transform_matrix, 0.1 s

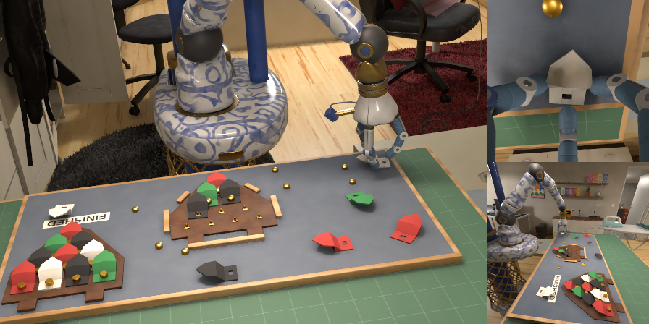R 386 342 35, 0 11 -99, -80 59 6, 36, tips 0 -29 146, 24 18 146, -16 10 143. Base. Camera 1541 -43 707, -87 7 -49, 12 99 -8
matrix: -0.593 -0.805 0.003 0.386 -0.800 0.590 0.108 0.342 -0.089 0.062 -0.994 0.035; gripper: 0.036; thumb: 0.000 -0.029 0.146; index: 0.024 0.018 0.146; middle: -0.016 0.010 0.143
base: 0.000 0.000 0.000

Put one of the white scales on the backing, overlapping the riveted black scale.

matrix: -0.593 -0.805 0.003 0.386 -0.800 0.590 0.109 0.342 -0.089 0.062 -0.994 0.036; gripper: 0.026; thumb: 0.000 -0.024 0.145; index: 0.021 0.009 0.145; middle: -0.018 0.011 0.145
